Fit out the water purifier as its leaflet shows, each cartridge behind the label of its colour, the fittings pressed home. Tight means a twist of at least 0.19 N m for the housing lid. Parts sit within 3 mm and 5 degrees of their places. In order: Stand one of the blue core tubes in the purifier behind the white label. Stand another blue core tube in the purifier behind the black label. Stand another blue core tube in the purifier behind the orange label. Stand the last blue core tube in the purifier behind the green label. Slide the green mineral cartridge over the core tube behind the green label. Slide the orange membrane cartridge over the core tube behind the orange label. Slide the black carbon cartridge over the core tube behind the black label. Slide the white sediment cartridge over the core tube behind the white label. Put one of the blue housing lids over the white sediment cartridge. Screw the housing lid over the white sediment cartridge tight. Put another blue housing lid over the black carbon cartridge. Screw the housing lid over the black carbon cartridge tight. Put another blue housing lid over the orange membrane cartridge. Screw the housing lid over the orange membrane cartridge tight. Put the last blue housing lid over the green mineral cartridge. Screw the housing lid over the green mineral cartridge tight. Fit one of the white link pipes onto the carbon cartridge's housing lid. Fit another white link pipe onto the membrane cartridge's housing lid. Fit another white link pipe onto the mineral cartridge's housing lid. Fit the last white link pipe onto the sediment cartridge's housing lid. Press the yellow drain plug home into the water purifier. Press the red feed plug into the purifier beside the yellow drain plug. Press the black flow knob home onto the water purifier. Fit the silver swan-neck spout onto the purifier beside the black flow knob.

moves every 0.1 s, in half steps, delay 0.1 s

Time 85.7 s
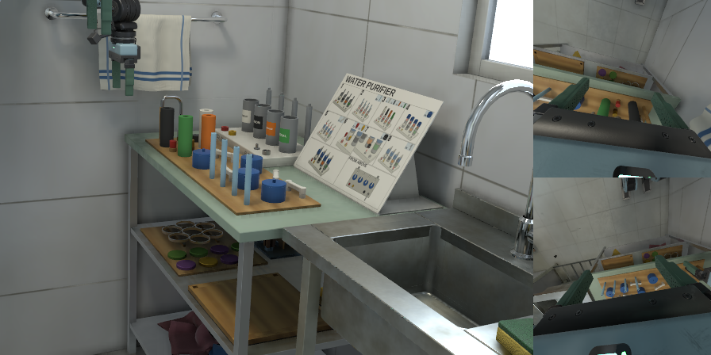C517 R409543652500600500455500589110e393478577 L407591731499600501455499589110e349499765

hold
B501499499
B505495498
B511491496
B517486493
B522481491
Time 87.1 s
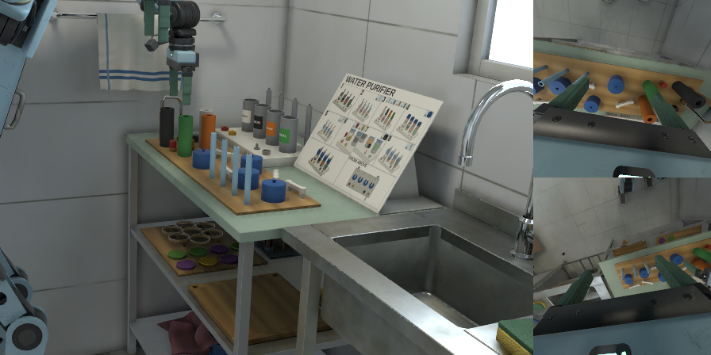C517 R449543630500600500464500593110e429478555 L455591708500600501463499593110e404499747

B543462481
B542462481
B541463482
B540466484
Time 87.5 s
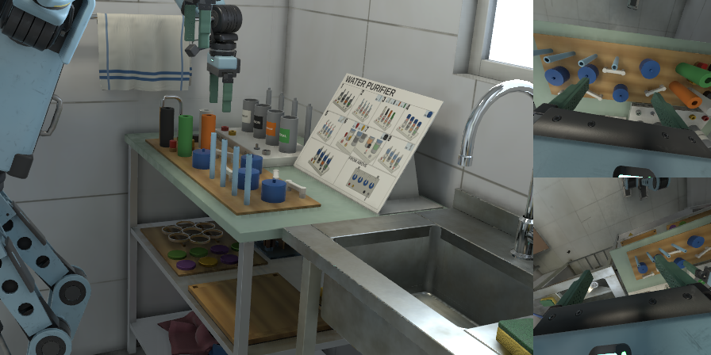C517 R471544615500600500469500595110e446478541 L482591693499600501469499595110e432499735

B537468485
B534471486
B530474487
B525478489
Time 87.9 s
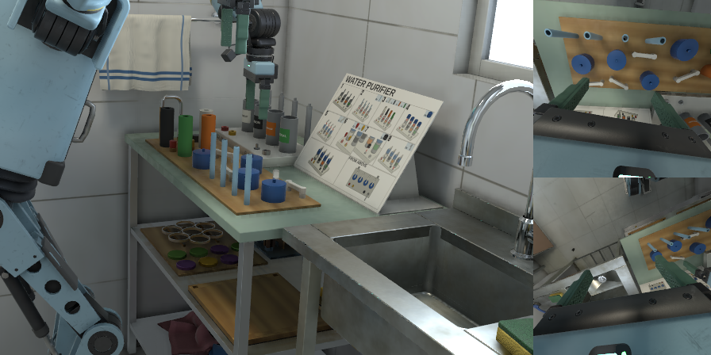C517 R489544602500600500473500596110e460478530 L503591680499600501473499596110e454499724

B521482491
B516486493
B511491495
B505496498
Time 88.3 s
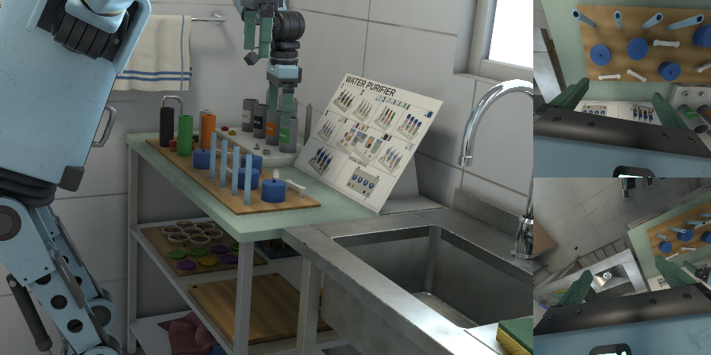C517 R499544595500600500476499597110e467478524 L514591672499600501476499597110e465499719

hold
hold
hold
hold
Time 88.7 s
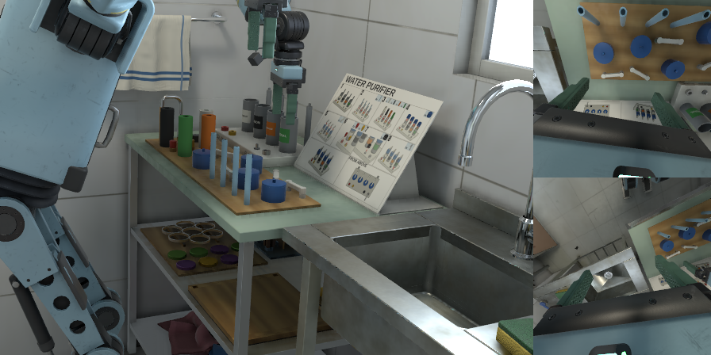C517 R499543594500600500476500597110e467478524 L515591672500600501476499597110e465499719

L499500498500500500460
R502502493500502500500 L487498492500500500460
R499504485500506500500 L471496485500502500460
R501508472500510500500 L448494474500504500460
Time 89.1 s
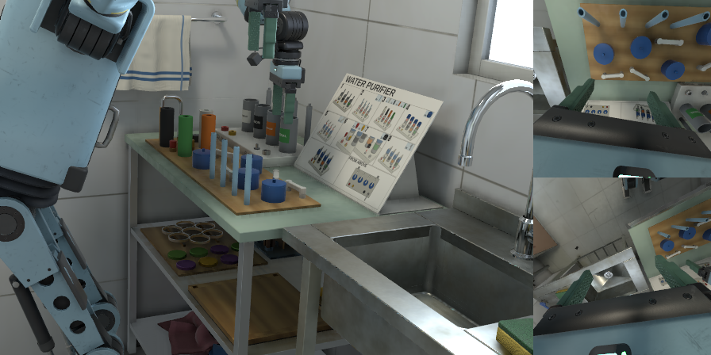C517 R499544593500600500477500597110e466479523 L513591670500600501476499597079e465498719

R504510463500514500500 L430494464500504500465
R503512456500516500500 L416498456500506500500e484462486
R503512454500518500500 L413506455498506501500e487464477
R502514453500518500500 L430524464498506501500e498482475
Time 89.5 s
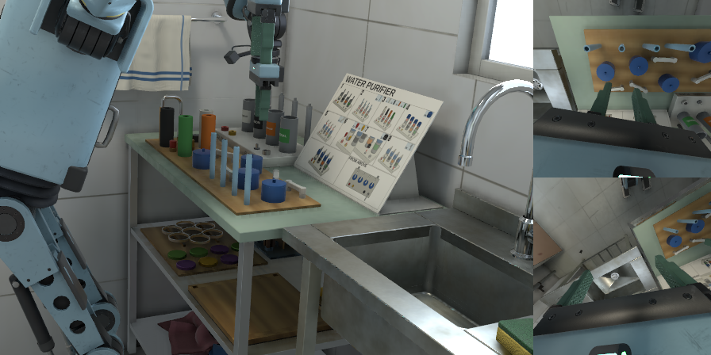C517 R500546585500600501488499599110e463483516 L497590663500600500480500598036e462490716

R504514452500518500500 L453540476e508502476
R506514451500518500500 L477542489e513512483
R504514452498518501500 L492536496500500500500e513516489
R505512454498518501500 L499524498
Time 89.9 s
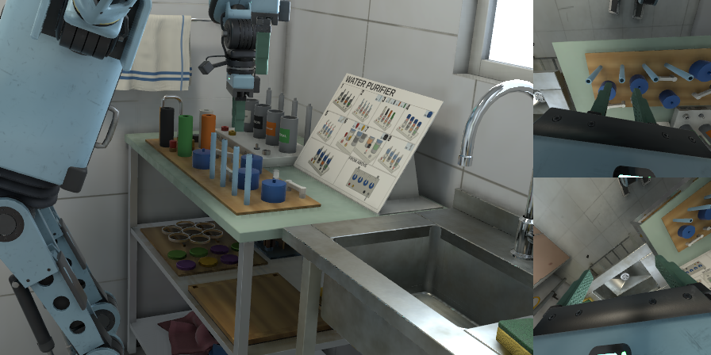C517 R500549574500600501502499600110e459490508 L488597658500600500482500598036e464491711

R503516454498518501500 L500516500
R503512456500516500500
R503512461500514500500
R502508470500512500500 L500500500
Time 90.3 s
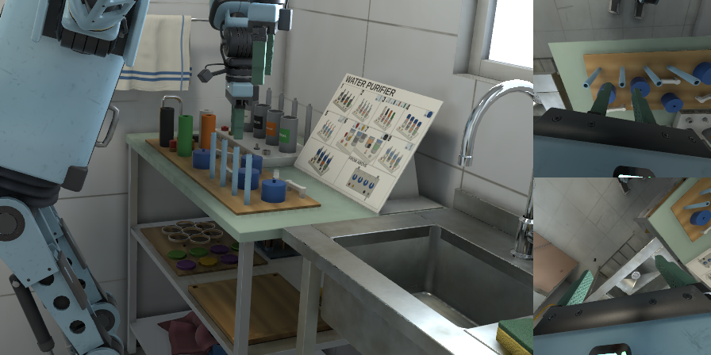C517 R501552565500600501514499599110e455499501 L488600658500600500482500598036e465493711

R501506480500508500500
R501502491
hold
R500500500
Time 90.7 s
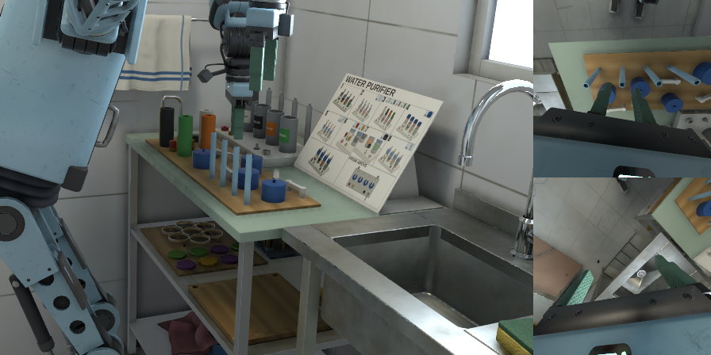C517 R501553561500600501519499598110e454502500 L488600658500600500482500598036e465493711

hold
L500504500
L503522501
L503540503e516532498
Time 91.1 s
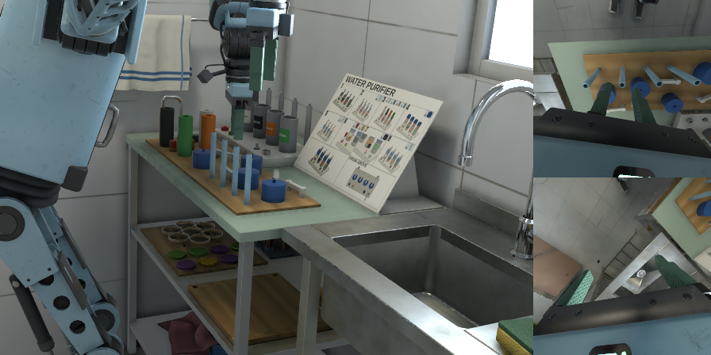C517 R501553561500600501519499598110e454502500 L488602658500600500482500598036e465494711

L503546503e520544508
L503542501e517550513
L500530500e512538510
L500516500e506524511
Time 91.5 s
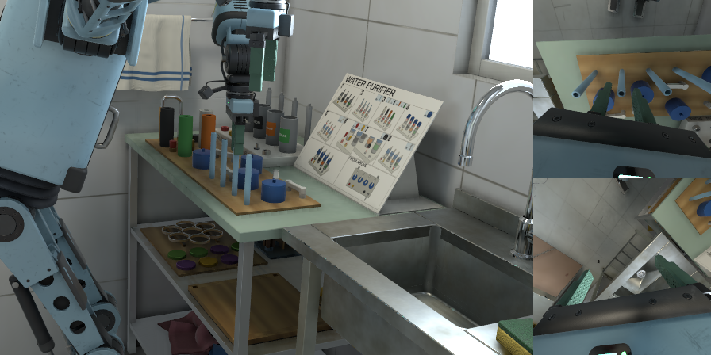C517 R501552561500600501519499598110e454502500 L489611659500600500482500598036e469503713

R499502498498500501500 L500510500e504514505
L500504500e501506504
L500500500502500499464
hold
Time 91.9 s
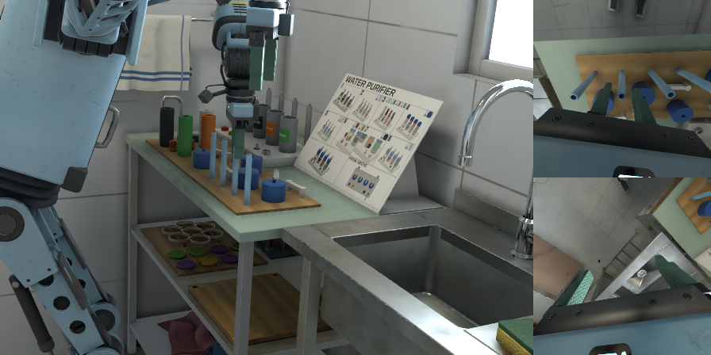C517 R501553561500600500519500598110e454502500 L488612659500600500482500598028e469505713

L500500500
hold
hold
hold
L500482500
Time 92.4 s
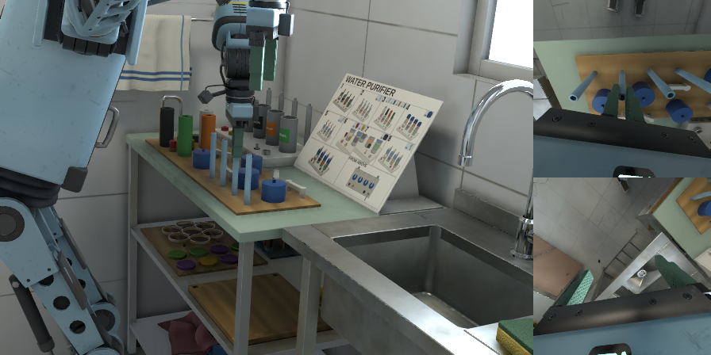C517 R501553561500600500519500598110e454502500 L488612659500600501482499598012e469505713

L500464500
L501448502
L499436509
L499428532500496500500
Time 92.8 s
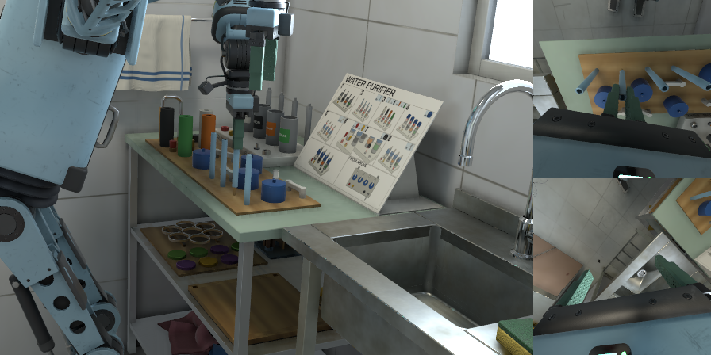C517 R501553561500600500519500598110e454502500 L489603659500600500482500598012e466499717

L501426561500492500500e451452560
R499500503 L500434589500482500500
L501446608500470500500e435484596
L501460621499458503500e432518612
